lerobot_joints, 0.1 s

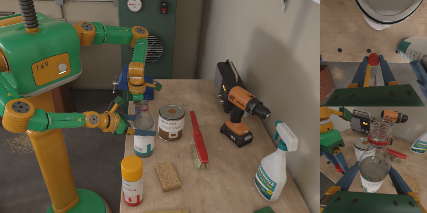R joints 72 7 -106 79 42 -8 -146, 407 180 1009, 28 84 -47, 95 -31 1, 80. L joints 59 70 -78 121 -109 80 103, 296 240 952, 0 0 -100, 78 -62 0, 33. Torso joints 911. Camera 944 -365 1665, -53 61 -59, 74 67 3
{"right_j1.pos": 71.6, "right_j2.pos": 7.4, "right_j3.pos": -106.0, "right_j4.pos": 78.5, "right_j5.pos": 41.9, "right_j6.pos": -8.2, "right_j7.pos": -145.9, "right_grip.pos": 100, "left_j1.pos": 58.7, "left_j2.pos": 70.2, "left_j3.pos": -78.5, "left_j4.pos": 121.1, "left_j5.pos": -108.6, "left_j6.pos": 79.8, "left_j7.pos": 102.9, "left_grip.pos": 42, "t1.pos": 910.9}

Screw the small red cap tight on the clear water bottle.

{"right_j1.pos": 71.3, "right_j2.pos": 7.4, "right_j3.pos": -106.0, "right_j4.pos": 78.2, "right_j5.pos": 41.9, "right_j6.pos": -7.6, "right_j7.pos": -145.9, "right_grip.pos": 79, "left_j1.pos": 61.1, "left_j2.pos": 69.9, "left_j3.pos": -76.6, "left_j4.pos": 121.8, "left_j5.pos": -105.7, "left_j6.pos": 83.2, "left_j7.pos": 104.6, "left_grip.pos": 31, "t1.pos": 910.9}
